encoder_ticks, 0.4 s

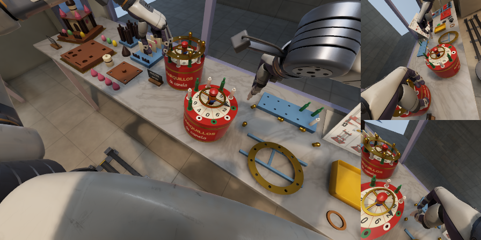R joints 97 40 -77 131 64 -103 90, 463 -112 261, 7 -1 -100, 99 -10 7, 2, tips 15 34 124, 16 57 125, 7 45 63, -10 42 56, -22 42 51. L joints 112 55 -101 92 126 -68 -42, 546 217 275, 0 1 -100, -26 96 1, 33, tips 15 -22 125, 24 -71 126, 6 -71 125, -10 -40 66, -21 -39 60. Torso joints 632. Camera 117 18 550, 53 14 -84, 26 -97 0
3151,2506,1172,3538,2774,877,3070,2,15,34,124,16,57,125,7,45,63,-10,42,56,-22,42,51,3322,2676,901,3094,3483,1269,1574,33,15,-22,125,24,-71,126,6,-71,125,-10,-40,66,-21,-39,60,632

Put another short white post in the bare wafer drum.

3180,2326,1124,3544,2776,923,3126,0,16,47,120,18,47,121,6,44,63,-10,42,56,-21,41,51,3322,2675,902,3093,3483,1269,1575,33,15,-23,125,24,-71,126,6,-71,126,-10,-40,66,-21,-39,59,632
